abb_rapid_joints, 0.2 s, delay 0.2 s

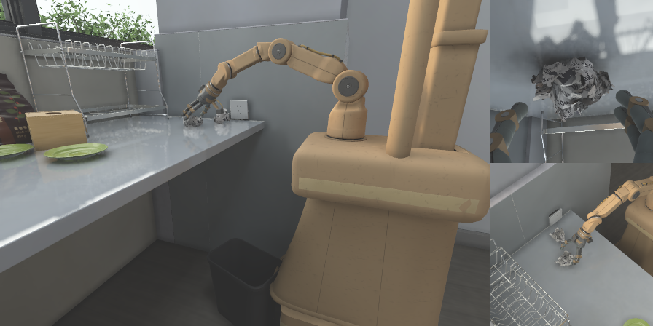R joints 8 57 54 -4 28 -99, 629 -76 828, 69 -8 -72, 15 99 3, 87, tips 0 -51 122, 10 50 124, -10 50 124. Torso joints 300. Camera 60 829 957, 35 -89 -30, -93 -36 -1
MoveAbsJ [8.2,56.9,54.4,-3.9,28.4,-98.7], vmax, fine, tool0;
g_MoveTo 87.1;
Set_thumb [0.0,-51.3,122.5];
Set_index [9.7,50.2,123.5];
Set_middle [-9.7,50.2,123.5];
Set_torso [300.1];

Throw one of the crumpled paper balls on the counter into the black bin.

MoveAbsJ [8.1,65.1,42.7,-5.5,32.2,-99.1], vmax, fine, tool0;
g_MoveTo 60.7;
Set_thumb [0.0,-41.2,122.1];
Set_index [9.7,31.0,123.0];
Set_middle [-9.7,31.0,123.0];
